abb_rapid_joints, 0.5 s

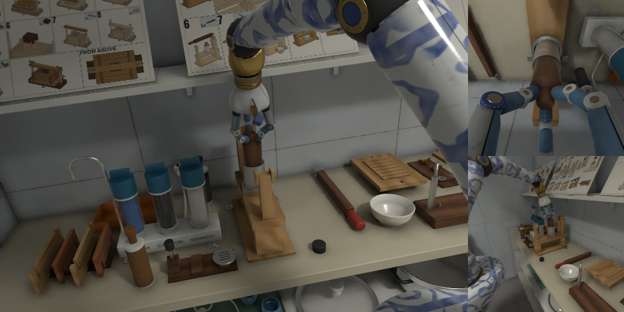R joints -38 32 -24 77 5 56 -40, 625 187 271, 33 -5 -94, 53 84 14, 18, tips 0 -17 146, 14 8 145, -14 8 145. Torso joints 535. Camera -132 354 585, 89 -14 -43, -20 -97 -11
MoveAbsJ [-38.0,32.0,-24.2,76.7,4.7,56.0,-39.6], vmax, fine, tool0;
g_MoveTo 17.5;
Set_thumb [0.0,-17.4,145.6];
Set_index [14.3,8.1,145.0];
Set_middle [-14.3,8.1,145.3];
Set_torso [535.4];

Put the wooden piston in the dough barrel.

MoveAbsJ [-35.5,35.5,-22.9,72.1,6.5,60.1,-41.1], vmax, fine, tool0;
g_MoveTo 2.6;
Set_thumb [0.0,-6.6,140.6];
Set_index [1.5,1.2,138.1];
Set_middle [-2.0,-0.5,138.3];
